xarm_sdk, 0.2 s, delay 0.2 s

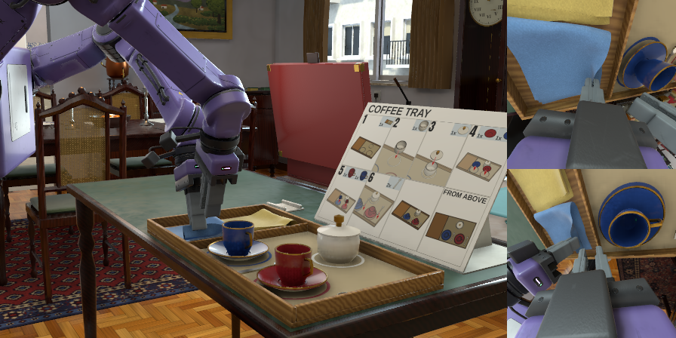R 496 -232 92, -8 35 -93, 21 -91 -35, 18. L 479 -163 40, 7 -32 -95, 21 -92 33, 2. Base. Camera 376 -1289 342, 18 97 -17, 98 -19 0
right.set_servo_cartesian([495.7, -231.9, 91.8, -159.2, 0.1, 13.0])
right.set_gripper_position(163)
left.set_servo_cartesian([479.4, -163.2, 39.6, 161.0, 0.1, 13.0])
left.set_gripper_position(16)
base.move(0.0, 0.0, 0.0)

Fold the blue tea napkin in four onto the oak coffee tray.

right.set_servo_cartesian([482.9, -236.9, 119.7, -159.2, 0.0, 13.0])
right.set_gripper_position(247)
left.set_servo_cartesian([478.2, -159.3, 51.6, 161.0, 0.1, 13.1])
left.set_gripper_position(252)
base.move(0.0, -0.1, 0.0)
